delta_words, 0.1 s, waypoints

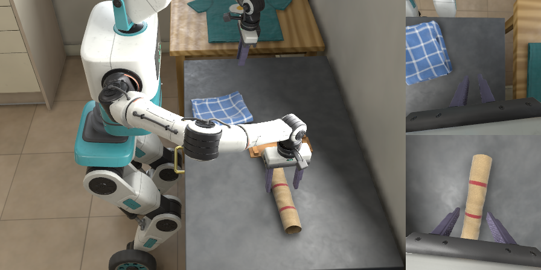R 232 1159 894, 0 100 0, -99 0 -14, 78. L 132 1088 1460, -12 99 11, -13 -13 98, 26. Base. Camera 1962, -1 72 70, 100 1 0

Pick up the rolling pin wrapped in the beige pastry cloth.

R down 18 tipaway 0 L left 1 tipaway 0 B500500500
